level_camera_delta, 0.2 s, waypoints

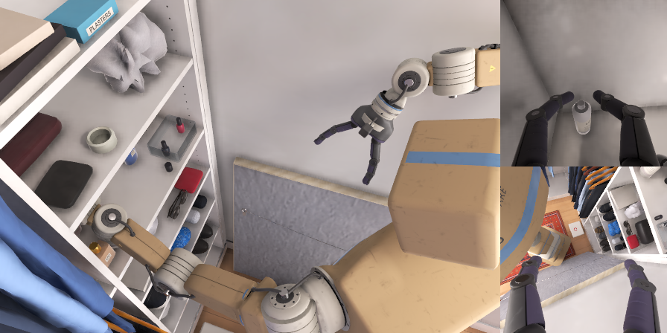R 225 640 491, -40 90 -17, -72 -19 66, 126, tips 0 -74 146, 0 74 147. L -579 737 448, -87 36 34, 36 0 93, 29, tips 0 23 146, 0 -23 146. Camera 2033, 0 81 59, 100 0 0

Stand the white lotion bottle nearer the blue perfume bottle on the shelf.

R500499501500500500500 L492507498498499496501t500500500i500500500
